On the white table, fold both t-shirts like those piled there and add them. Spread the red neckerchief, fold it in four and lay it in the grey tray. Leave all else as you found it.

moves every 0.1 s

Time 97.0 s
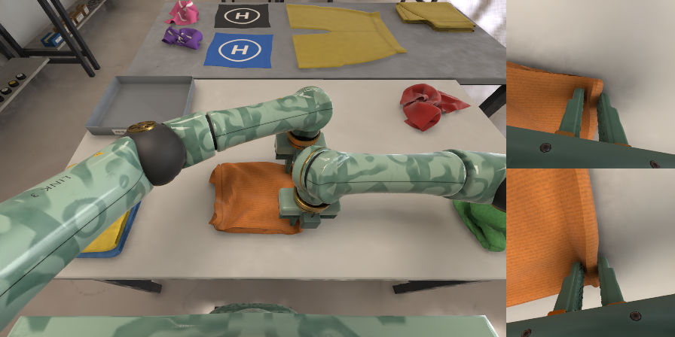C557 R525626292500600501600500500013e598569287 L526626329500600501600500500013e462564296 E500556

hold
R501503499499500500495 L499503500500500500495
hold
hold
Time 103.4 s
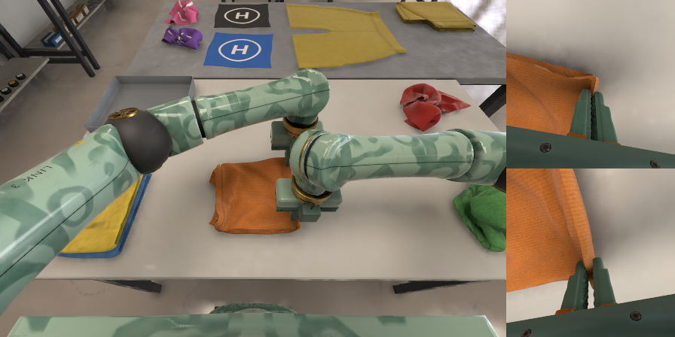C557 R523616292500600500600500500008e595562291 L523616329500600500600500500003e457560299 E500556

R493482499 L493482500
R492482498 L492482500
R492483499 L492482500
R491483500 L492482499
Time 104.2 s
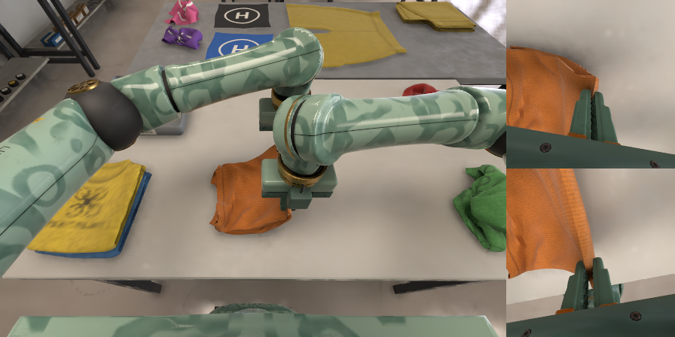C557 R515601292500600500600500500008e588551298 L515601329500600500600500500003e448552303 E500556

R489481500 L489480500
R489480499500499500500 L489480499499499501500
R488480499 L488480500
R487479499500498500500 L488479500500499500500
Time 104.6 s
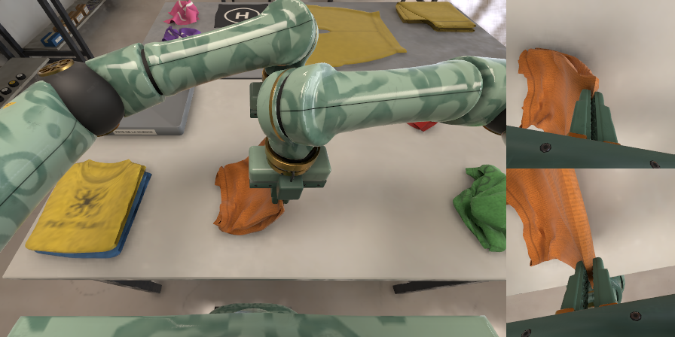C557 R511593292500600500600500501008e583543302 L510592329500600499600500501003e444546304 E500556

R486479499e485485505 L487479500500498500500
R485478499500498500500e484485505 L486479500500497500500
R485478499500498500500e484483504 L485479500
R485478499500497500500e484482504 L485479500500498500500
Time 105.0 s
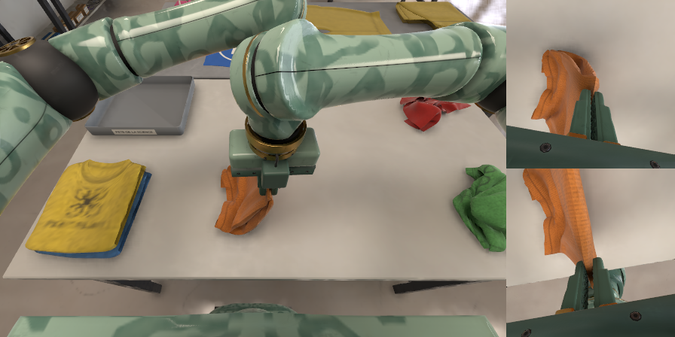C557 R504584292500600500600500504008e576536304 L504584329500600500600500504003e438540305 E500556

R486478499500497500500e484481502 L485478500500498500500
R488479500e486483501 L485480500500497500500
R489479501500498500500 L485480501
R492481503500496500500 L484482501500498500500
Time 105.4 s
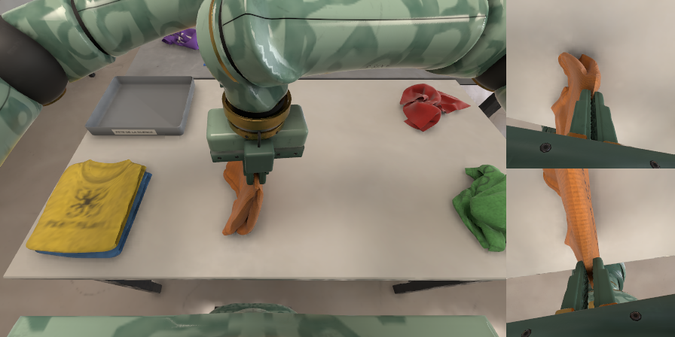C557 R500576293501600500600500507008e570529304 L499577330500600500600500507003e432534305 E500556

R495482505500494500500 L485482502500497500500
R498483505500492500500 L485482503500493501500
R499484506500490501500 L484483503499490501500
R500485507500489500500 L484484503499488500500
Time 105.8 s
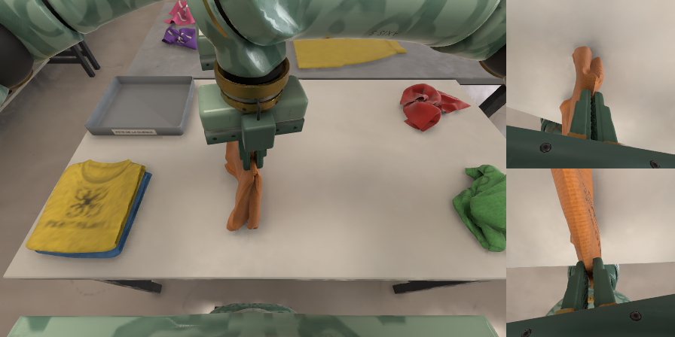C557 R498568295500600500598500521008e569524304 L491568331500600499598500518003e427528304 E500556

R500485509500488500500e498498500 L483484504500488500500
R500486509500488500500e498499500 L483485505500488500500
R500488509500489500500e498499500 L485487505500489500500
R500493506500493500500 L492492503500493500500
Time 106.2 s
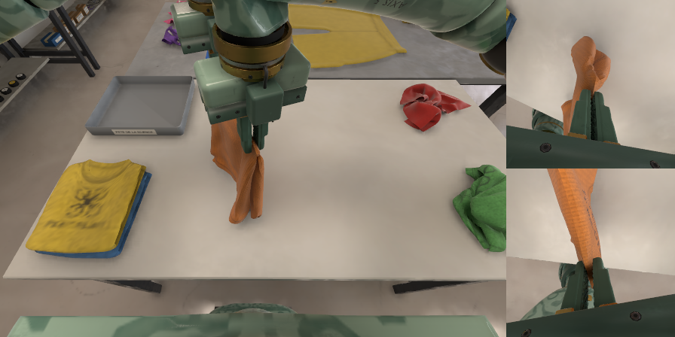C557 R498563299500600499593500536008e569523304 L485563333500600499594500534003e421522302 E500556

L497497501
hold
hold
R500499499
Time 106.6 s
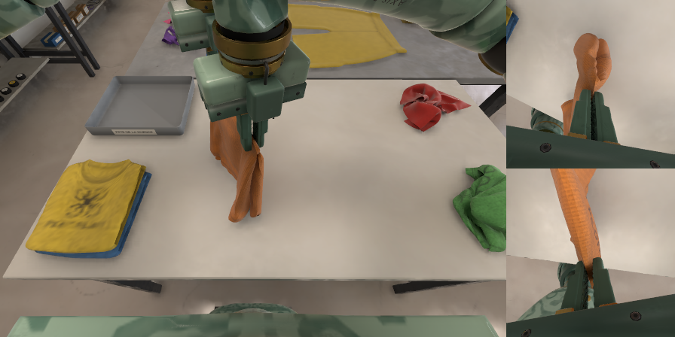C557 R498563300500600499593500537008e569523304 L485563333500600499594500535003e421522302 E500556

hold
R500499499
R500499498
hold
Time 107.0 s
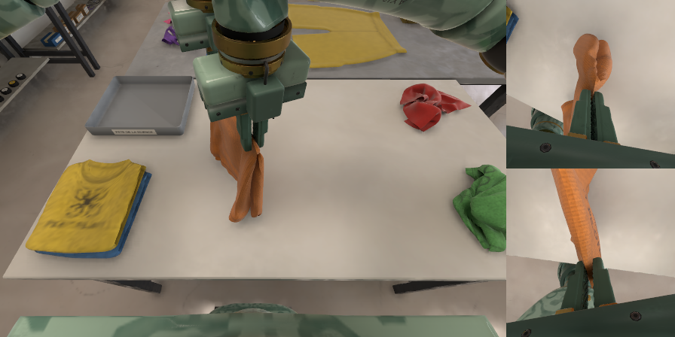C557 R498563299500600499593500537008e569523304 L485563333500600499594500535003e421522302 E500556

hold
hold
R500497504500495500500 L496496502500495500500
R501494509501490500500 L492493505500490500500
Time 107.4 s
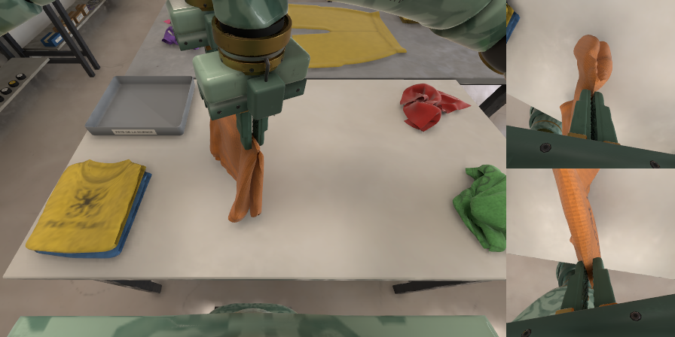C557 R498562300500600499592500539008e569523304 L484562334500600499593500537003e421521302 E500556

R502493512501488499500 L491492506501487500500
R504494512502489499500 L493494506502488500500
R505494513502489500500 L494494507502488500500
R507495514502488500500 L494495507502488500500
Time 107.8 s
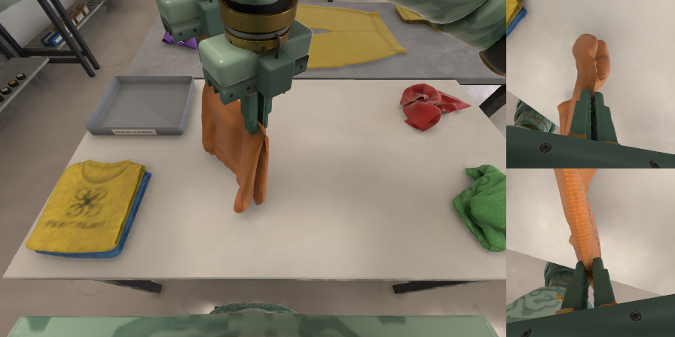C557 R500560306500600502583499556008e569523304 L481559337500600501584499555003e419518301 E500556

R507496515502488499500e506499499 L495495506502488500500
R508496516502489499500e506498499 L495496506502489500500
R508496516502489499500e506499499 L495496506502489500500
R509497516502489500500e508497498 L496497506502488499500
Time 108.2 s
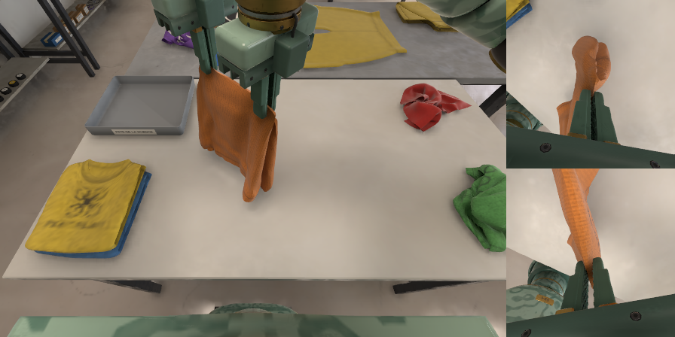C557 R503558313501600504572497569008e572523303 L478558340500600504574497568003e418516300 E500556

R508497516502489500500e506501499 L497497507502488499500
R508497517502489500500e505505500 L497497506502489500500
R507498517503489499500e503503500 L498498506502489500500
R507499517503490499500e504499499 L498498507503489499500
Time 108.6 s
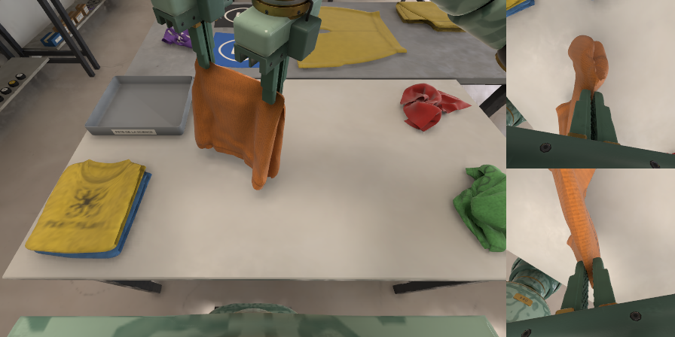C557 R507558320500600507560494579008e574524303 L477557343500600507561495579003e418515299 E500556

R507498517503490498500 L499498507503489499500
R507498517503490498500 L499498507503490499500
R507499518503490499500 L500499507503490499500
R507499518503490499500e503504500 L500499507503490499500
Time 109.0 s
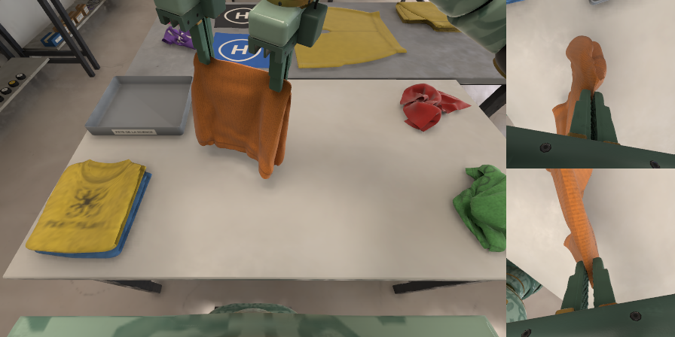C557 R510557328500599511548490587008e575526303 L477557346500599511549490587003e418514299 E500556

R507499518503490499500e502502500 L501499506503490499500
R507498518504490499500 L501498506503490499500
R506499517504491499500 L501498506503490499500
R505499516503491499500 L501499506503491499500
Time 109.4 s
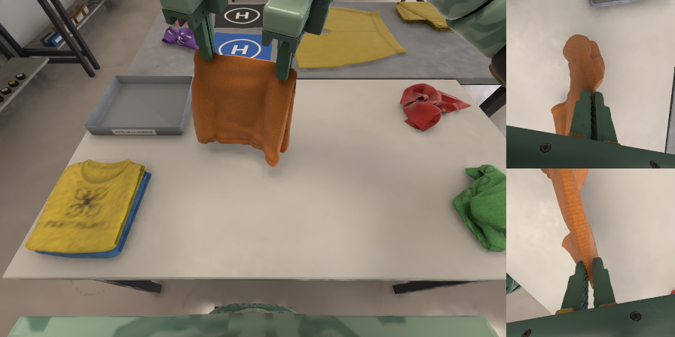C557 R512557336500599515535485592008e575528303 L478556349500599515536486592003e419513299 E500556

R504499515503491498500e500500500 L501499505503491498500
R504499515504492498500 L501499504503491498500
R504499514504492498500 L501499504504491498500
R504499514504492498500 L501499504504492498500
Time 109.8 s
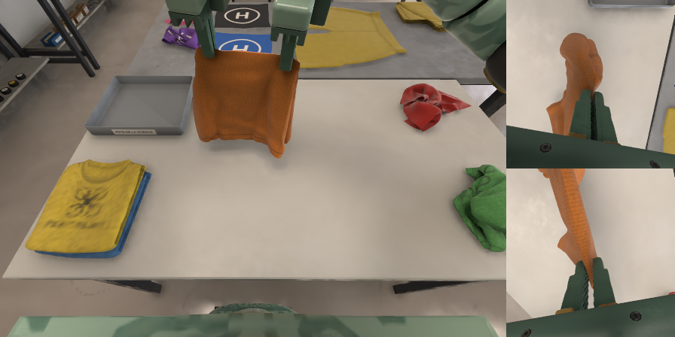C557 R514557342501598520523480595008e575529304 L478556351500598520523481595003e419512299 E500556

R504499514504492498500 L501499503504492498500
R504499513504492498500 L501500503504492498500
R503499512504493498500 L502500503503492498500
R503499511504493498500 L502499503503493499500
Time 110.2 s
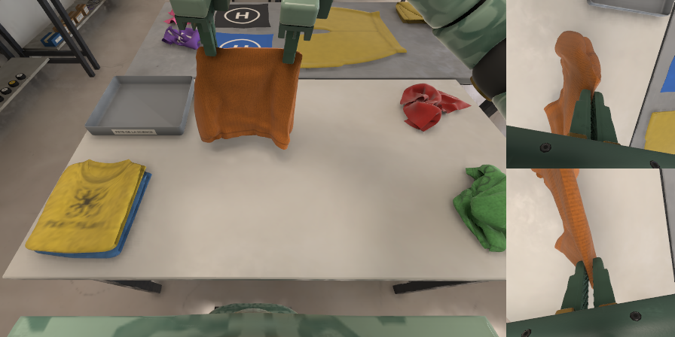C557 R515557348501597525512475596008e574532304 L479556353500597524512476596003e419512299 E500556

R503499511503493499500 L502499503504493499500
R503500511503493499500 L502499502504493498500
R502500511503494498500 L502499502503493498500
R502500510503494498500 L502499502503494498500
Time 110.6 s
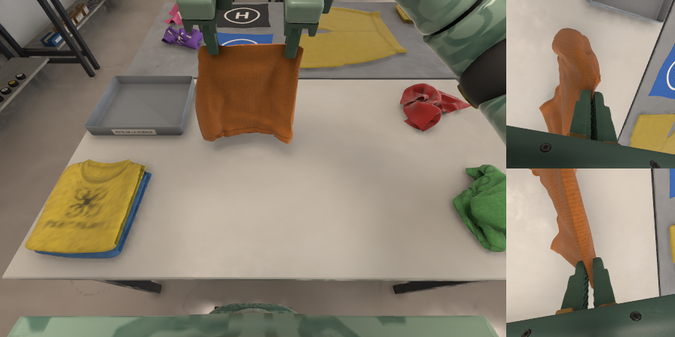C557 R516557353500596529502471596008e573535304 L480556354500596529502471596003e419512299 E500556

R502499506 L501500501502496499500
hold
R500499499501500500500 L500499499
hold
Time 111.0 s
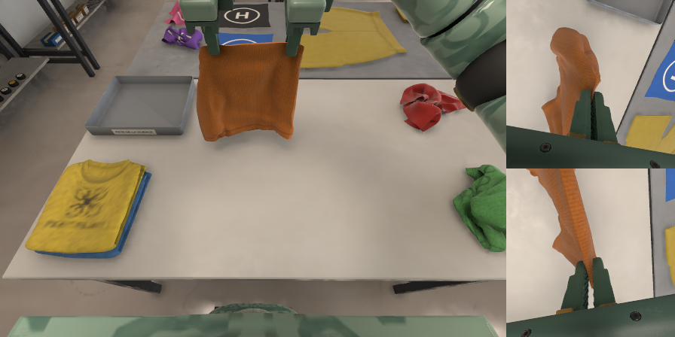C557 R517557354500595530500470595008e572536304 L480556354500595530499470595003e419511299 E500556

R500499499
hold
hold
hold
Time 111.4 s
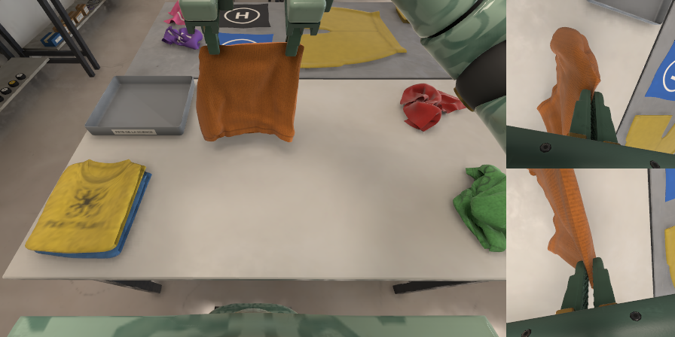C557 R517557354500595530500470595008e573536304 L480556354500595530499470595003e419511299 E500556

hold
hold
hold
hold
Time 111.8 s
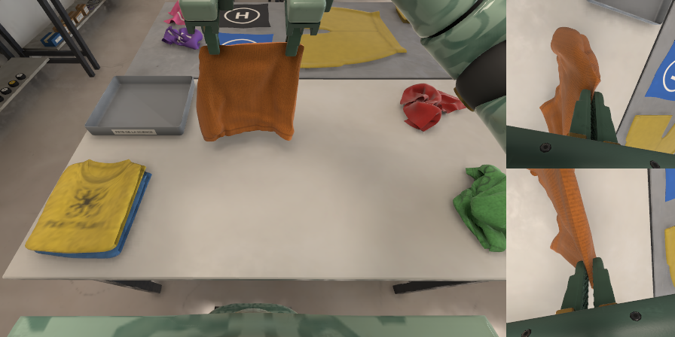C557 R517557354500595530500470595008e573536304 L480556354500595530499470595003e419511299 E500556

hold
hold
hold
hold
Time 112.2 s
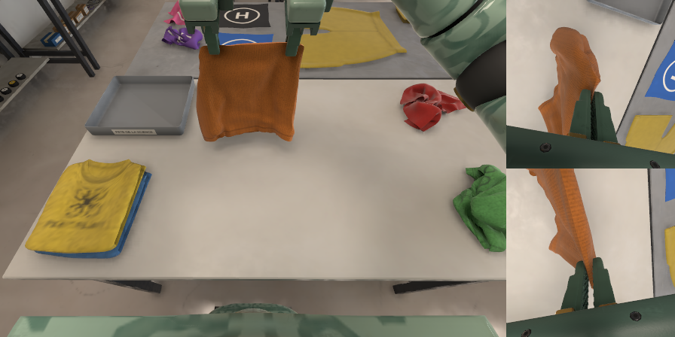C557 R517557354500595530500470595008e573536304 L480556354500595530499470595003e419511299 E500556

hold
hold
hold
hold
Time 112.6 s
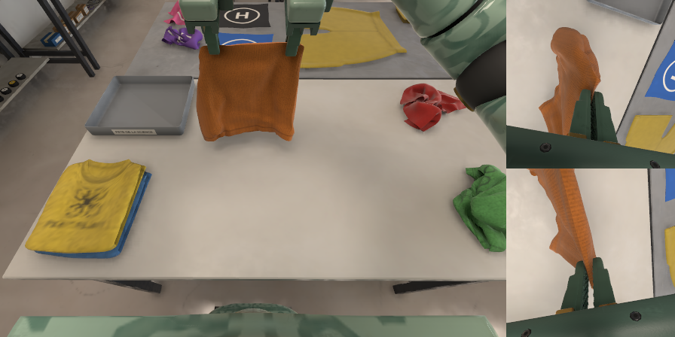C557 R517557354500595530500470595008e573536304 L480556354500595530499470595003e419511299 E500556

hold
hold
B500501500
B499504500
B497510500
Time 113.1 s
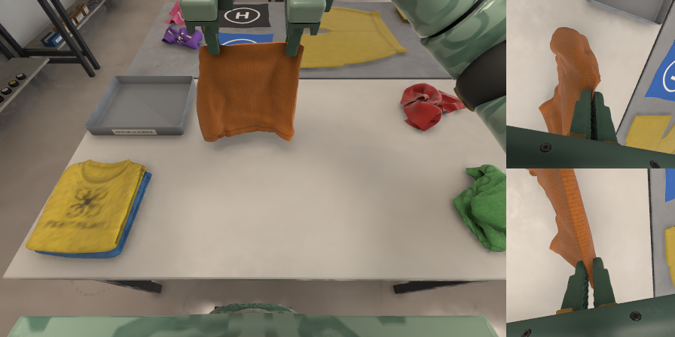C557 R517557354500595530500470595008e572536304 L480556354500595530499470595003e418511299 E500556

B496517500
B494523500
B492529500
B491535500
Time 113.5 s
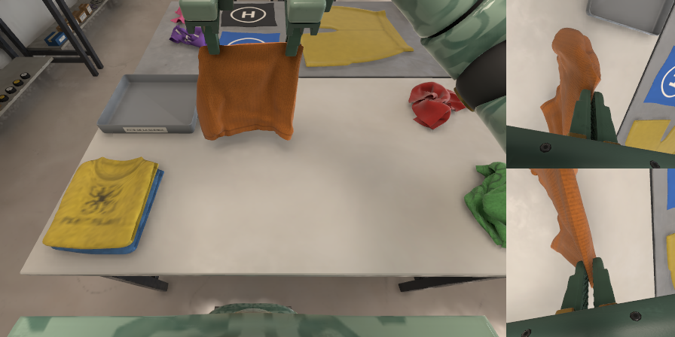C557 R517557354500595530500470595008e571536304 L480556354500595530499470595003e417511298 E500556

B490541500
B489546501
B487550501
B486553500
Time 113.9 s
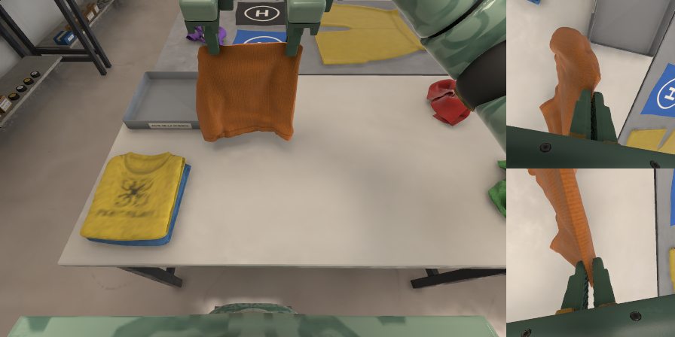C557 R517557354500595530500470595008e572536304 L480556354500595530499470595003e419511299 E500556

B486555500
B486557500
B485558500
B485558500
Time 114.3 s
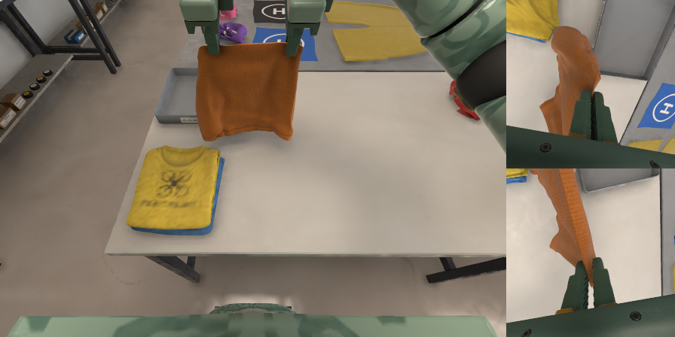C557 R517557354500595530500470595008e569536303 L480556354500595530499470595003e416511298 E500556

B486556501
B486555501
B487552500
B488548500
